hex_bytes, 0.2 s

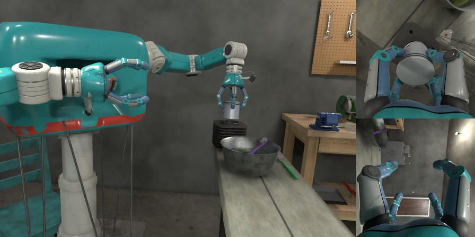R -84 54 616, 93 -1 36, 23 -74 -63, 84, tips 0 -49 123, 48 0 123, 0 48 123, -49 0 123. L 216 172 1051, -2 99 -17, -8 -17 -98, 53, tips 0 32 122, 32 0 122, 0 -35 123, -34 0 123. Camera 331, 1 21 98, 100 -4 0

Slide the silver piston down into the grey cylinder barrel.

8008008008008008005588008008008008008008008008008008008007FA80383C800800800B2B80080080080080080D80080080D800800800
